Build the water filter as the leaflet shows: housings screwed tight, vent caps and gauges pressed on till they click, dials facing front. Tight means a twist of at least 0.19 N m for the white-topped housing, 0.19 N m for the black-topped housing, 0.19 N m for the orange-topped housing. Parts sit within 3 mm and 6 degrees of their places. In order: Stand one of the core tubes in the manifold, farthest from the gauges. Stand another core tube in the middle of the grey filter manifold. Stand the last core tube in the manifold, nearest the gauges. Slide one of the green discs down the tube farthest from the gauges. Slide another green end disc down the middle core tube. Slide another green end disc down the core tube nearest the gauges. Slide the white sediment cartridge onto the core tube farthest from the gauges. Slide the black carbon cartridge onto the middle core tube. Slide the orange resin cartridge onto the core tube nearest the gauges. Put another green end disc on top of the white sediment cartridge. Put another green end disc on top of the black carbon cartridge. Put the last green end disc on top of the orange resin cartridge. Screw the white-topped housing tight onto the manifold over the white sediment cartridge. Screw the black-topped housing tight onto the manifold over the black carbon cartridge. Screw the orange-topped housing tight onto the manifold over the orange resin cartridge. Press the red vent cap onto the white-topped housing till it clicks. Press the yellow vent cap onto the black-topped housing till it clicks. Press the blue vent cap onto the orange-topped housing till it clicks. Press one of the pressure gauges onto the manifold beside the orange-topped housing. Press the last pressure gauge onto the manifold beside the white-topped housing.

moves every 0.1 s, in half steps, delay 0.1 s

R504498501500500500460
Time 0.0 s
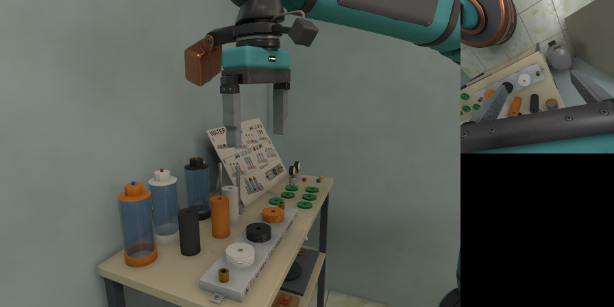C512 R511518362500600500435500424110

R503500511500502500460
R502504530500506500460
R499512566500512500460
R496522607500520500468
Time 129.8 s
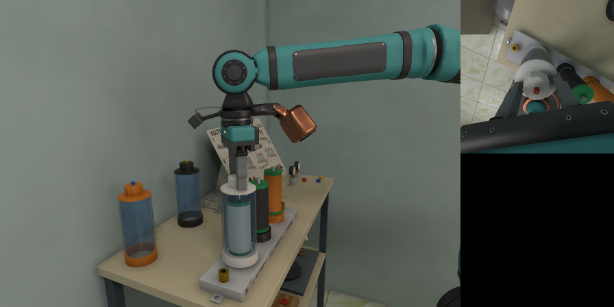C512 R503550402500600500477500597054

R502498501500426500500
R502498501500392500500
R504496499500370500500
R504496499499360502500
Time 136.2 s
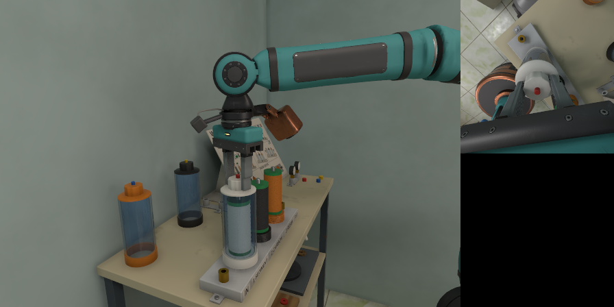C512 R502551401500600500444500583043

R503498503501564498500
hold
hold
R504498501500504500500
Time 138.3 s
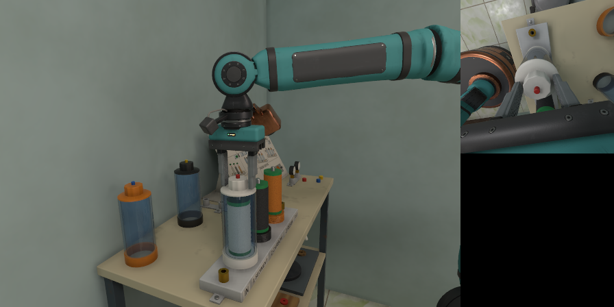C512 R503551402501600500406501533054

R504498501499370502500
R504496501501392502500
R504498501501420502500
R502496499499450502500
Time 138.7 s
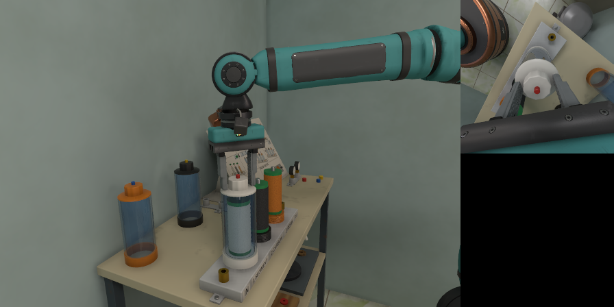C512 R502551402501600500408500461054

R502498499500472500460
R502498501500488500460
R504498501500496500490
R504498501500500500490
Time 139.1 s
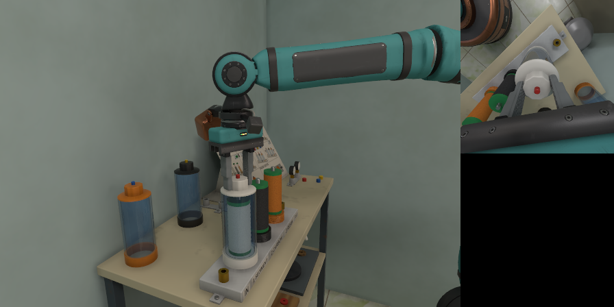C512 R502551401500600500420500440043

R504498501500508500490
R504498501500526500500
R504498501500554500500
R504498501500590500500
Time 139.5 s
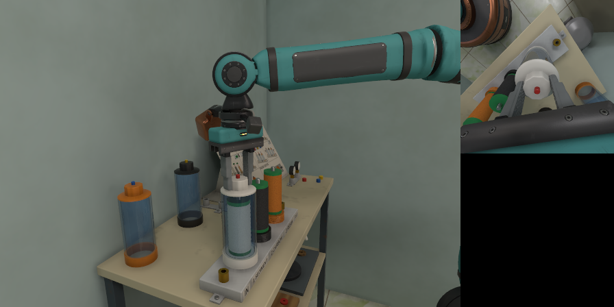C512 R502551401500600500417500444043

R504498501500618500500
R502498501500634500500
R502498501500640500500
R502498501500642500500
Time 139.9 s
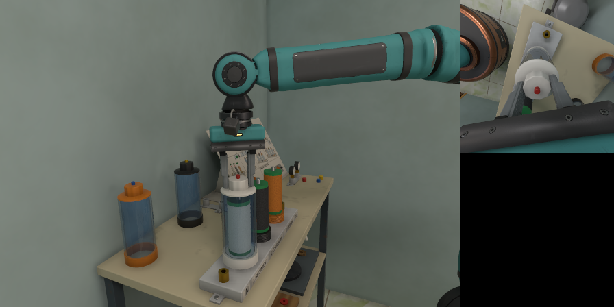C512 R503551401500600500400500499043

R502498501500642500500
R502498501500642500500
R502498501500634500500
R502498501500610500500
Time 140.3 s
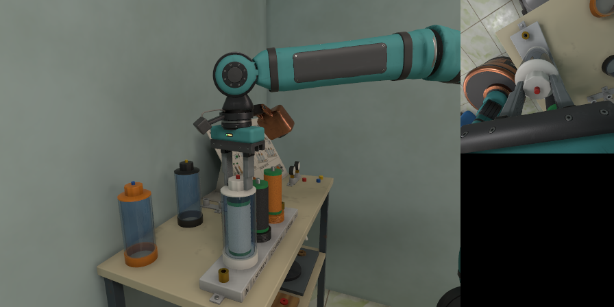C512 R503551401500600500437500578043

R502498501500582500500
R502498501500548500500
hold
hold
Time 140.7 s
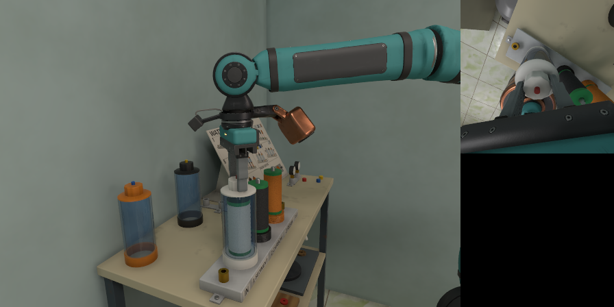C512 R503551401500600500474500597043

hold
hold
R502498501500506500511
hold
hold
